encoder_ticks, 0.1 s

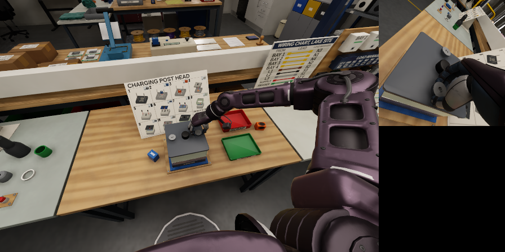R joints 98 51 -124 103 118 -31 -47, 464 -135 152, 0 -1 -100, 24 97 -1, 23, tips 12 22 104, 21 57 105, 5 58 105, -8 34 53, -17 33 48. Torso joints 733. Base. Head -13 52. Camera 125 -19 648, 61 -14 -78, -22 -98 0
3162,2629,632,3215,3390,1697,1515,23,12,22,104,21,57,105,5,58,105,-8,34,53,-17,33,48,733,0,0,2048,1904,2634

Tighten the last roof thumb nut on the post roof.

3260,2602,483,3282,3229,1851,1829,8,13,36,100,19,50,103,5,49,102,-8,34,51,-17,34,46,734,0,0,2048,1904,2634
